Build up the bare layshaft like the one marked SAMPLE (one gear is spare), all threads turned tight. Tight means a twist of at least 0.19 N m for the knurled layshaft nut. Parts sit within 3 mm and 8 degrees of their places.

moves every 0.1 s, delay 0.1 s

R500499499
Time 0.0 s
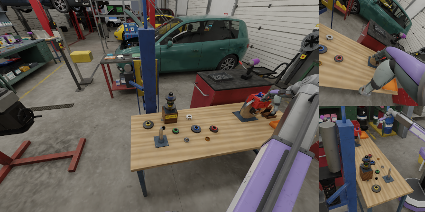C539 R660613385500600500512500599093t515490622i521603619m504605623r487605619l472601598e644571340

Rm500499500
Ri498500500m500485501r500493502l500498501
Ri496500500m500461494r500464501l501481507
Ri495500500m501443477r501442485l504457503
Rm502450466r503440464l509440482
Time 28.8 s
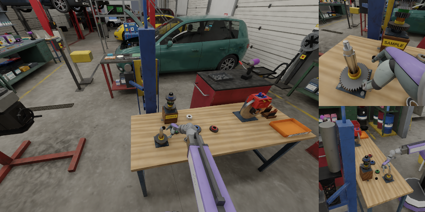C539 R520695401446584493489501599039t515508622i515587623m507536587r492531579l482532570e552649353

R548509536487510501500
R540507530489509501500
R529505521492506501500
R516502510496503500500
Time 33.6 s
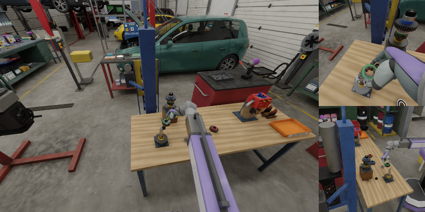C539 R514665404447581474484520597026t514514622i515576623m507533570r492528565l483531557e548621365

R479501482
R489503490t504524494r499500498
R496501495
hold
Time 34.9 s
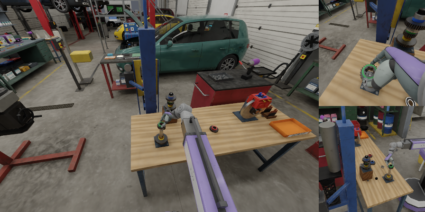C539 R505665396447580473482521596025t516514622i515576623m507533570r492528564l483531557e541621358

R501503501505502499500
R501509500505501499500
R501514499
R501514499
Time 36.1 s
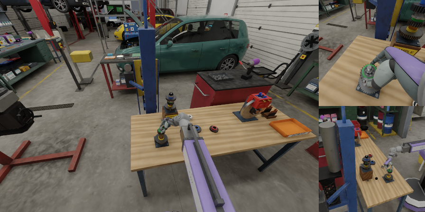C539 R505681397447582478484516597025t516514622i515576623m507533570r492528564l483531557e540635356

R501527499
R501519499
R501512499t501518497i502480497
R501505499t500506499i500493499r500500499
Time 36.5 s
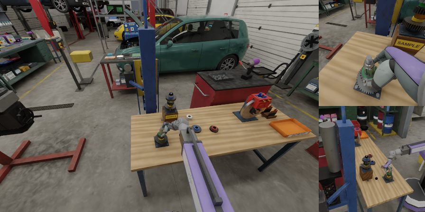C539 R505692397447582478484516597025t516514622i515576623m507533570r492528564l483531557e540644356

Rt500499500i500501500r500500501
Rr499500500
Rt500499500r500500499
Rt500499500i501500500r500500499
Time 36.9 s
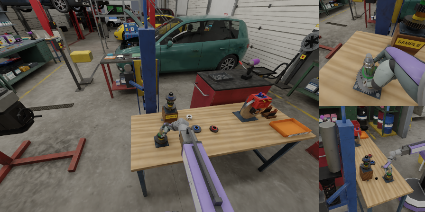C539 R505693397447582478484516597028t516513622i515579623m507533570r492528565l483531557e540645357

Rt500497500i500502500
Rt500494500i500508500m500500505r500500503l500500503
Rt500492499i500510499m500501510r500500505l500500505
Rt499495499i500507499m499502511r500502508l500501510
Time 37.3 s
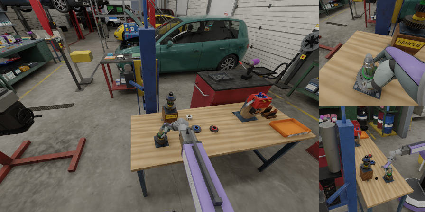C539 R505693397448582478484516597035t516508622i515584623m507533573r492528567l483531558e540645357

Rt499499500i500502500m499503510r500502506l500500506
Rt500502500m500502507r500501503
Rr499501503l500501502
Rt500502500m500501502l500501502
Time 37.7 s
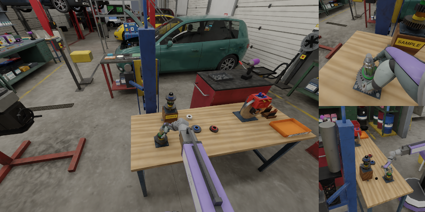C539 R505693397448582478484516597041t515506622i515588622m507535585r492530575l482531565e540645357

Rr500501503l500501502
Rr500501502l500501502
Rm500500501l500501504
hold
R506497500l500500502
R516492502
R526489505500501500500
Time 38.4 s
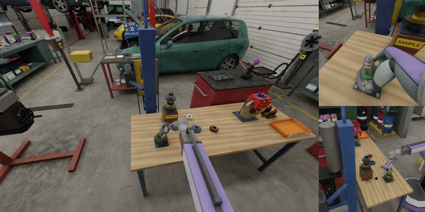C539 R505693397448582478484516597040t515507622i515588622m506536587r491532578l482532570e541645357

R533488509500502500500
R537491515501504501500t500497500i500503499
R539496522502507501500
R540502529502511500500
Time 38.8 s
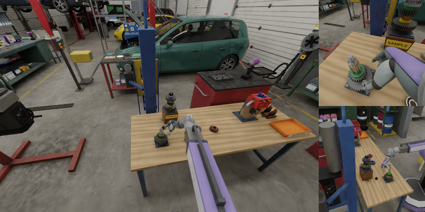C539 R517689401447582479486516598041t515507622i515588622m506536587r491532578l482532570e550642359

R541506534503513500500
R541508537504514500500
R542508538504515500500
R542508538503515500500
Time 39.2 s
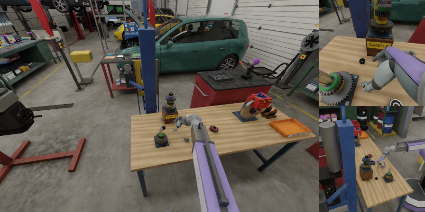C539 R530690412444582489499513599044t515505622i515591622m506536587r491532578l482532570e560644366

R542509538503515500500
R542509538504515499500
R542509539504515499500
R542508539504515499500
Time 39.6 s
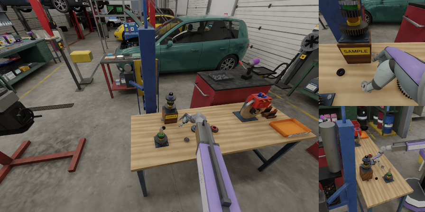C539 R546694428443582503518509598044t515505622i515591622m506536587r491532578l482532570e570649375

R541508538504515499500
R541508537504515499500
R541509537504515499500
R536508534503514498500
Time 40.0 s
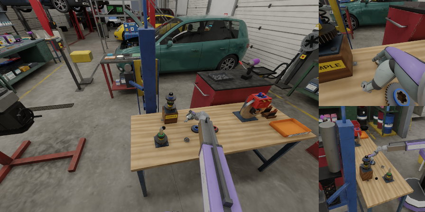C539 R562697443446582518537504593044t515505622i515591622m506536587r491532578l482532570e578653384

R528506526502511498500
R517502516502507499500
hold
R502499501
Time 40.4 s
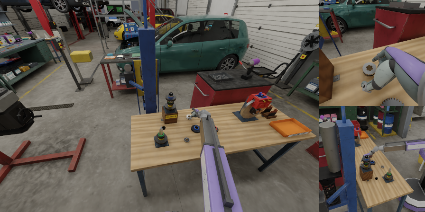C539 R575701456451582529552501586044t515505622i515591622m506536587r491532578l482532570e583656392

hold
hold
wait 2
R499498499
hold
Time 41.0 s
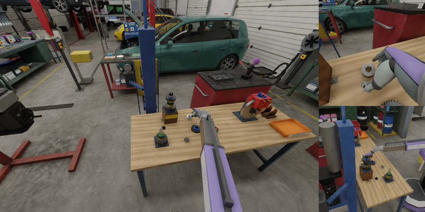C539 R577701457451582530553500585044t515505622i515591622m506536587r491532578l482532570e583657393

hold
R500499499
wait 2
R501506508
R502514516
R502521519
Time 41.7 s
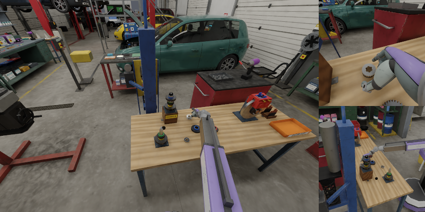C539 R576701457451582530553500585044t515505622i515591622m506536587r491532578l482532570e583657394

R501522514
R501520507
R501517502
R501510500
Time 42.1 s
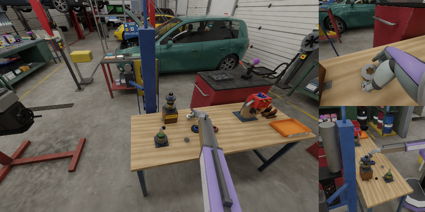C539 R577710464451582530553500585044t515505622i515591622m506536587r491532578l482532570e583665400

hold
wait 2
Rt500503500i500497500
Rt500507500i500493501
Rt500510500i500491501
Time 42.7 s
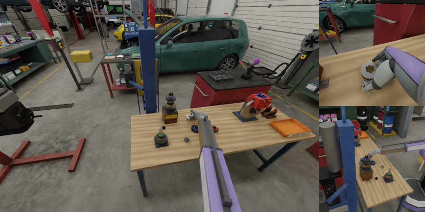C539 R577713464451582530553500585043t515505622i515590622m506536587r491532578l482532570e584667400

Rt500509500i500490501
Rt500506500i500494500
Rt500497500i500498500
Rt501505499i501489500m500499497r500499497l501500498
Rt501514498i502481499m500498496r500499496l501499496
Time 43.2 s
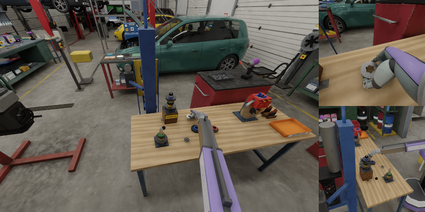C539 R577713464451582530553500585032t515512622i515582623m506536587r491532578l482532570e584667400

R500494498t501519497i502479498m500498496r500499496
R499486498t501521496i502479497m500498496r500499496l501499496
R496477495500499500500t501522496m500498496r500499496l501500496
R492473491500497499500t502522496i501480497m500499496r500499496l501500496
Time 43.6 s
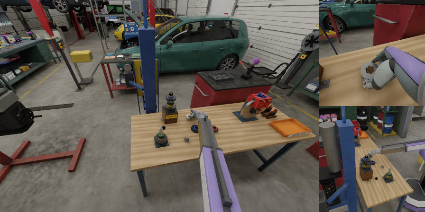C539 R577711464451582530553500585029t514512622i516578623m506534582r491530574l483531565e583666400

R484471482499493499500t503521496m500499496r500499496l501500496
R475470474499489499500m500499496r500499496l501500496
R469470467499487500500m500499496r500499496l500500496
R466469464499486500500m500499496r500499496
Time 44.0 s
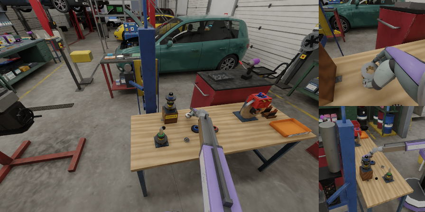C539 R572702459450583527548500588028t514512622i515578623m507532578r492529570l484531561e580656395

R464470463498485499500m500500496r500500496
R464469463498484499500
R465469464499485499500m500501498r500500497
R464468464499485500500m500501498r500500497
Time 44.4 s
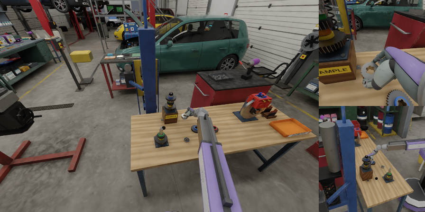C539 R557690444448584514528502596028t515512622i515578623m507532572r492529566l483531557e574646385

R464469463499485499500
R464469463499485499500
R464471463499485499500
R462471463499485500500
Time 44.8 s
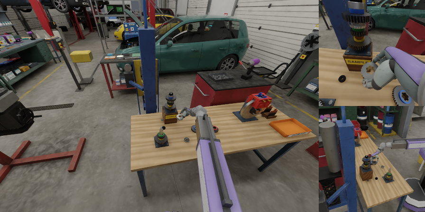C539 R543679430448585503510502600028t515512622i515578623m507533570r492528565l483531556e566635375

R462473463499486500500
R461473463500487501500
R460477463500490502500
R458481462500492504500
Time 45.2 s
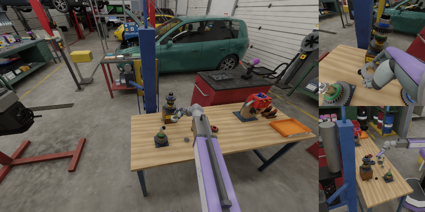C539 R529669415449586493491503600028t515512622i515578623m507533570r492528565l483531556e558627366

R458488464501495505500
R461494467501497505500
R467499472501498504500
R476503477
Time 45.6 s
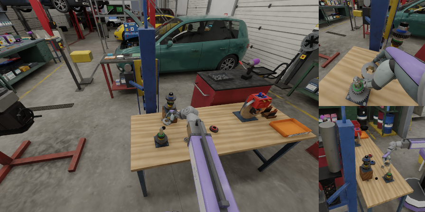C539 R512664402445583490484501599028t515512622i515578623m507533570r492528565l483531556e547624354

R486504485
R494502492500500501500
hold
hold
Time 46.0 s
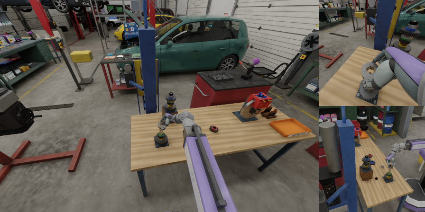C539 R505666395444582490483500599028t515512622i515578623m507533570r492528565l483531556e542626348

hold
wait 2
R502498500
hold
hold
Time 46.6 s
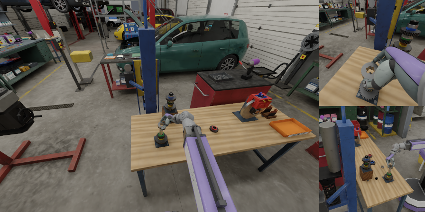C539 R505666395444582490483500599028t515512622i515578623m507533570r492528565l483531556e542626348

hold
R500505500499499499500
R499511500
R499514500499499499500
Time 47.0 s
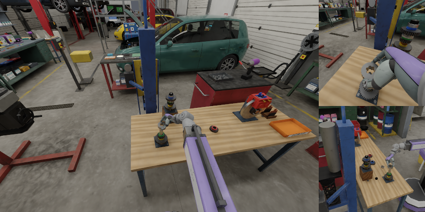C539 R505667396444582489482501598028t515512622i515578623m507533570r492528565l483531556e542627349

R500513499
R501513499
R501513499
R501514500
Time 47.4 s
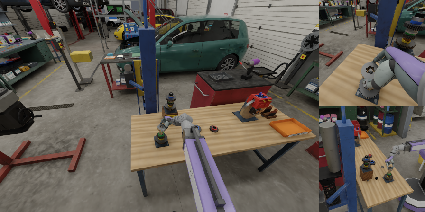C539 R504673396445583488482502598028t515512622i515578623m507533570r492528565l483531556e542631350

R501518499
R501523499
R501526499
R501522499
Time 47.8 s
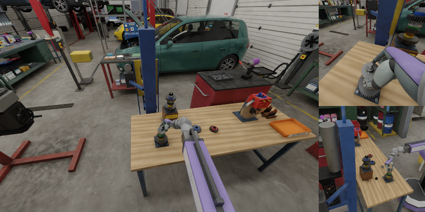C539 R504681396445583488482502598028t515512622i515578623m507533570r492528565l483531556e542637350

R501516499t501516497i502484499
R502507499t500506500i501495500r500500499
Rt500499500i500500499r500500501l501500500
Ri499500500r499500500l500500499
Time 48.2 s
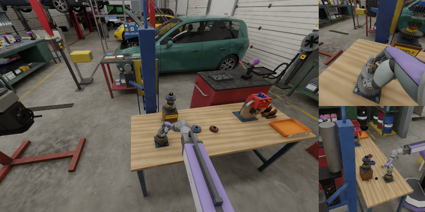C539 R505687396445582488482502598029t515512622i515579623m507533570r492528565l483531556e542643350

Rt500499500r500500499l499500500
Ri500500501r500500499l500500501
Rt500497500i501502500l500500501
Rt500493499i501508499m500500504r500500503l501499504
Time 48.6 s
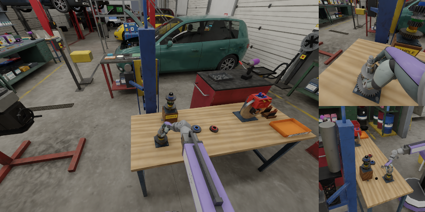C539 R505687396445583488482502598032t515510623i514581623m507533570r492528565l483531556e542643350

Rt500492500i501510499m500501505r500500505l500500505
Rt500496500i500507499m500502509r500502508l500500506
Rt499500500m500503509r500502506l500500506
Rt500501500m500503508r499502507l500501509
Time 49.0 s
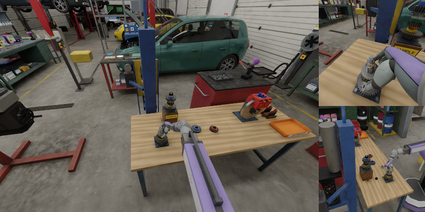C539 R505687396445583488482502598045t515503622i515591622m507534578r492529572l483531562e542643350

Rt500501500m500502507
hold
hold
R511494502l500501502
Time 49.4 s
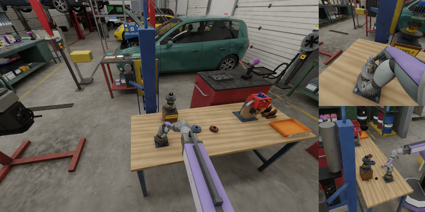C539 R505687396445583488482502598045t515504622i515591622m507536586r491531578l482531569e542643350

R522489504
R534487506499500500500
R540490508t500498500i500502500
R545497512498500500500t500496500i500504499
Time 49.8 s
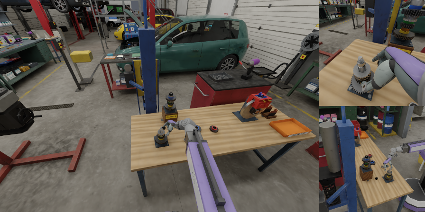C539 R512684397445583488482502598045t515504622i515591622m507536586r491531578l482532570e547641352

R550504516498501500500
R554509518497501499500
R557512519496501499500
R558513520496501499500
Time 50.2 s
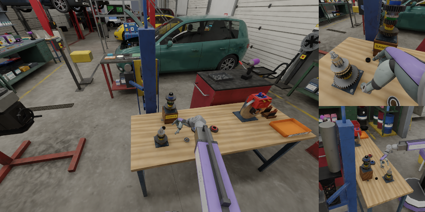C539 R530685403445582486483505598050t515501622i515594621m507536586r491531578l482532570e563641358

R558513520496501499500
R558513520496501499500
R558513520496501499500
R559513520496501499500
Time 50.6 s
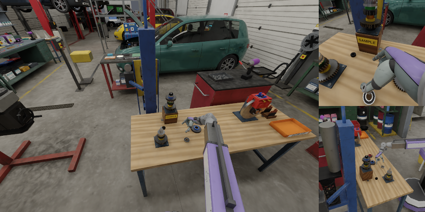C539 R553690411445582482484511598050t515500622i515595621m507536586r491531578l482532570e581645369

R558513520496501499500
R557512519497502499500
R555512518497502499500
R546510515497501499500
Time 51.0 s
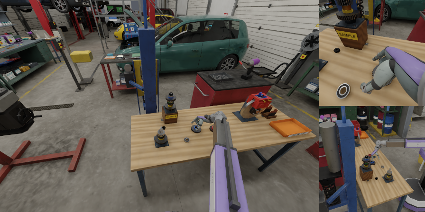C539 R578696420445581479486516598050t515500622i515595621m507536586r491531578l482532570e601649379

R533507511
R518503506
hold
R500499499500500500500
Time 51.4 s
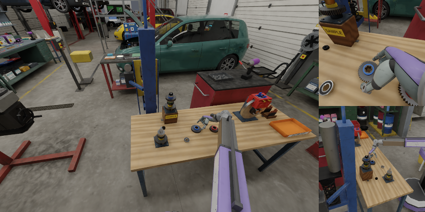C539 R589699424445581477486519597050t515500622i515595621m507536586r491531578l482532570e613651386

hold
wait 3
R499499499
hold
hold
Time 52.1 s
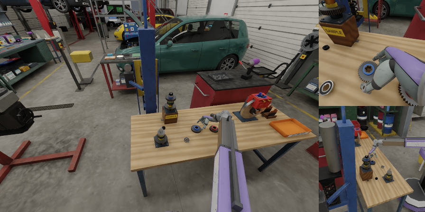C539 R589699424445580477486519597050t515500622i515595621m507536586r491531578l482532570e613651386

hold
R495507507
R490515514
R488522516
R491522513500501500500
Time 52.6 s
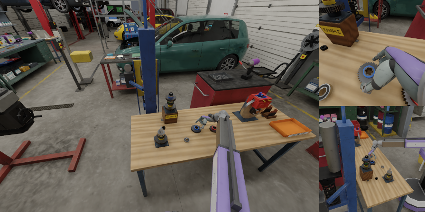C539 R587703427445580477486519597050t515500622i515595621m507536586r491531578l482532570e612654389

R495521507
R498518503
R499511500
hold
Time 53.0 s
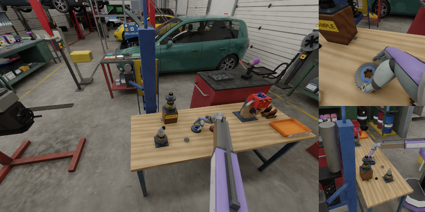C539 R585711430445580477487519597050t515500622i515595621m507536586r491531578l482532570e610661392

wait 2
Rt500504500i500497501
Rt500507499i500493501
Rt500510500i500491502
Rt500510500i500490501
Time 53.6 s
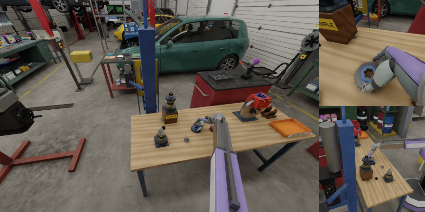C539 R585712430445580477487519597045t515504622i515591622m507536586r491531578l482532570e609663392

Rt500498501i500491501
R500499499t500502500i500491501
Rt501516499i501479500m500499497r500499497l501500498
Rt502529496i503468497m500498496r501499496l501499496
